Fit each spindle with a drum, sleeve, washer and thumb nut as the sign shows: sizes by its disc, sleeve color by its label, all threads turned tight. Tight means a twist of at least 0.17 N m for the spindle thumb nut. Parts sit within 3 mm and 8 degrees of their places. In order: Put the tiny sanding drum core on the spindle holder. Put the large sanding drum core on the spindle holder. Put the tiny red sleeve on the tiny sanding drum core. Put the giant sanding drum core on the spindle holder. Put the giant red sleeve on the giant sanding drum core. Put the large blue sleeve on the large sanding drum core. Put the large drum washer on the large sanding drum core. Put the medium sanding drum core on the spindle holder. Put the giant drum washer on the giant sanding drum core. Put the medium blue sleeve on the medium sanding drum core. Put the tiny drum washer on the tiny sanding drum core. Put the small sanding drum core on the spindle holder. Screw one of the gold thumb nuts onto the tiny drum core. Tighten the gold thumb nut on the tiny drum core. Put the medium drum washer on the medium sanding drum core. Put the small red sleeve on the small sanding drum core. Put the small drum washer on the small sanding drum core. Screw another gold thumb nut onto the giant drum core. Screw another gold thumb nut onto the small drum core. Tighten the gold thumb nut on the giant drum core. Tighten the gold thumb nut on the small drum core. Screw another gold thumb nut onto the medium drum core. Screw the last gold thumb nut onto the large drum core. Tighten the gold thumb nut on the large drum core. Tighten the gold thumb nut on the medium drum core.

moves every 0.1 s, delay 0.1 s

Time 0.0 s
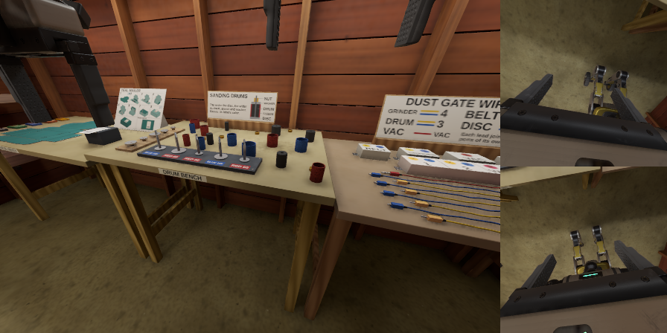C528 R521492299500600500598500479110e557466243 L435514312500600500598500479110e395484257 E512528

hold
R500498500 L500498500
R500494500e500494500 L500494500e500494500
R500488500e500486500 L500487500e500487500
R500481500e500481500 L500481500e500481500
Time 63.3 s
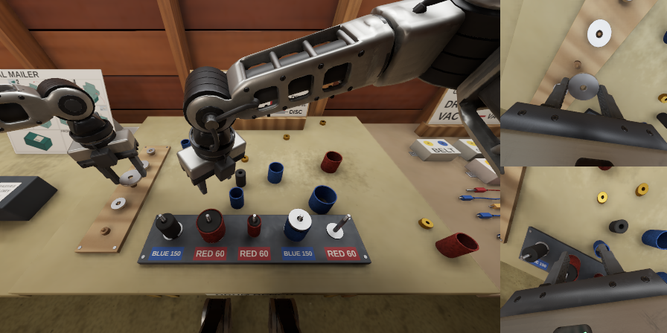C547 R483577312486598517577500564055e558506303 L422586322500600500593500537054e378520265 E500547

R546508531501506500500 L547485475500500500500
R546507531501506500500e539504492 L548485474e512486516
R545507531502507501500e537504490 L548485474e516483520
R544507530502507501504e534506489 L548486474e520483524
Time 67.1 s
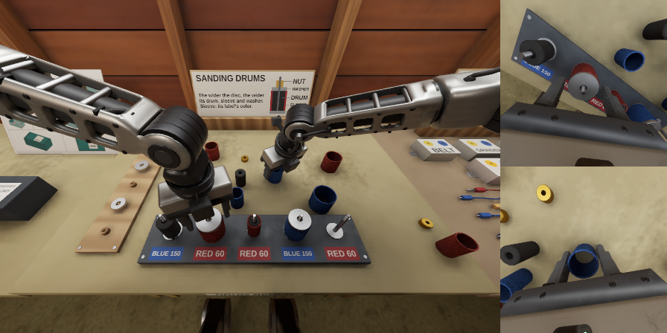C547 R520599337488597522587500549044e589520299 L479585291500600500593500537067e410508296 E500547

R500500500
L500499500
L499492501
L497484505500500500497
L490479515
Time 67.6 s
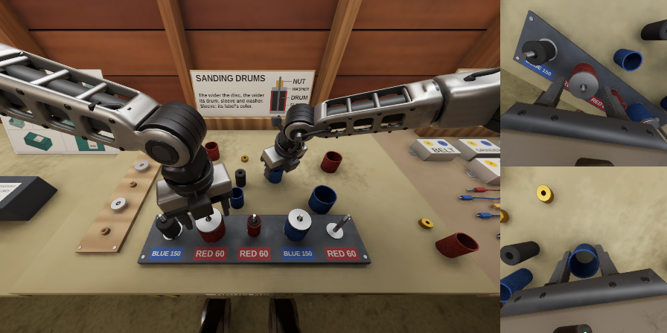C547 R520599337488597522587500549044e589520299 L478582292500600500593500537064e409506294 E500547

R500498500 L482478527500500500497
R500490500500499500500 L476483535
R499479500500498500500 L473487540500500500497e482501486
R499465500500496500500 L472490542e485501488
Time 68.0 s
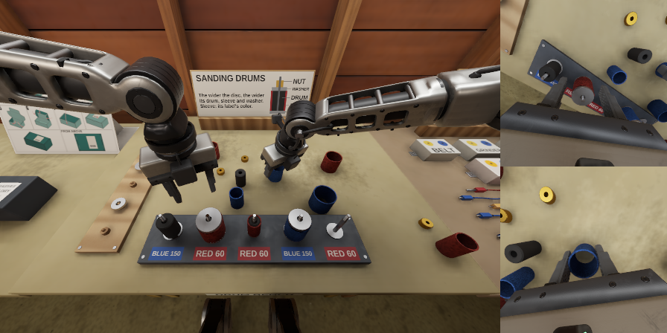C547 R520596337487597522587500550044e589520298 L470575303500600500593500538058e402506290 E500547

R496455498500495500500 L471490542500500500496
R486455490500494500500e496475496 L472490542
R473461482500493500500 L472490542501500501497
R462475474500492500500 L471490542
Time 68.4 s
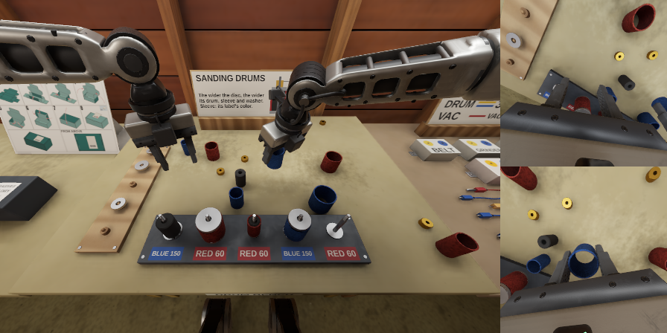C547 R515579334485597521582500557044e590511296 L458570322501600499593500538051e396507286 E500547

R456488470500493500500 L471490542500500500497
R453493468500494500500 L473491541500500500500
R452494468500494500500 L474491539e508499507
R453494468500494500500 L478492534e509498507
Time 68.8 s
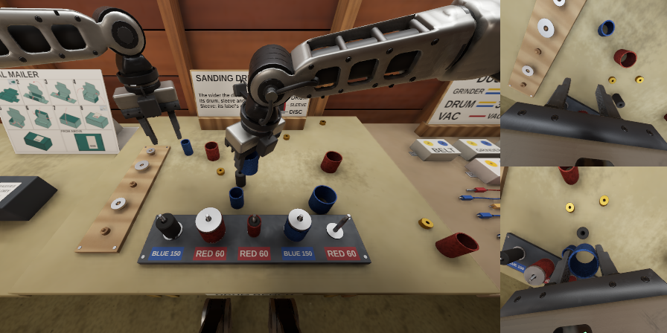C547 R496573321483597520576500565044e578506300 L446566340500600499593500538048e397509286 E500547

R453494468500494500500 L482493527e508500507
R453494468500493500500 L488496519e506500505
R453494468499493500500 L492498512501500500497
R454494469499494501500 L496499506
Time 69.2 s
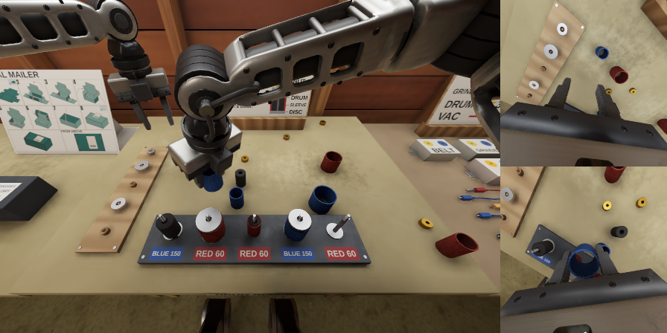C547 R476570307482597518569499572044e559503302 L439564350500600499593500538048e400508289 E500547

R455495470500494501500
R460495473500494501500e460496491
R468497478500496500500
R478500485500497500500
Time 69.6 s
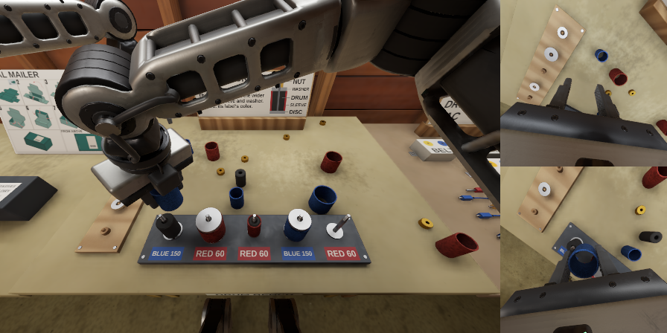C547 R458568295480597516563500578044e540501300 L439563351500600500593500538045e401508290 E500547

R487504491
R495505497500499501500
R499504500
hold
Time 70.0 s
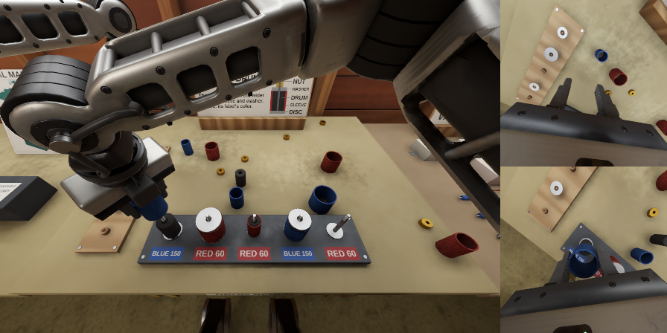C547 R453569292480597516562500579044e533502298 L439563351500600500593500538045e400508290 E500547

R500501500
hold
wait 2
R500507500 L494506503
R499515500 L486514506
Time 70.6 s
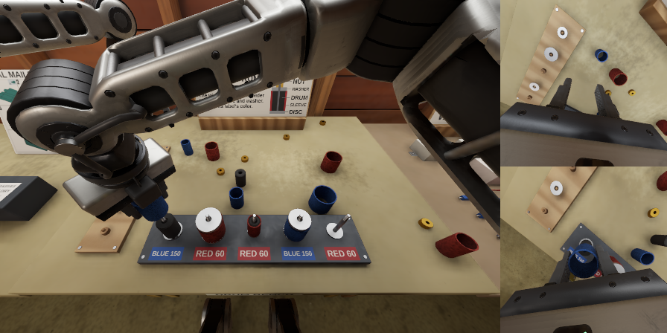C547 R453570292480597516561500579044e533502298 L439563351500600500593500538045e400508290 E500547

R499522500 L475525510
R499524500 L468533513
R499520500 L464537514
R500516500 L464536514
